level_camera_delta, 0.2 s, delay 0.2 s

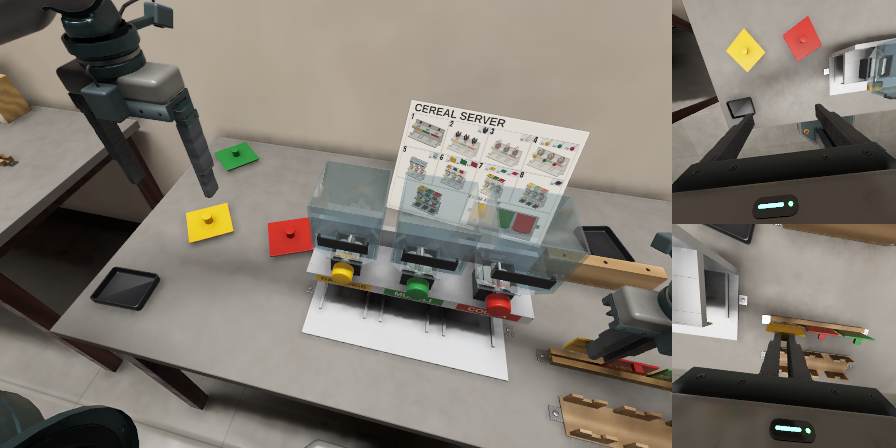R 438 540 198, 1 100 6, 97 0 -24, 12. L -247 320 374, 0 100 0, 97 0 -24, 114. Base. Camera 638, 0 75 66, 100 0 0

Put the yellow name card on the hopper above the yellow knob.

R463380495499500500488 L500500500 B500500500
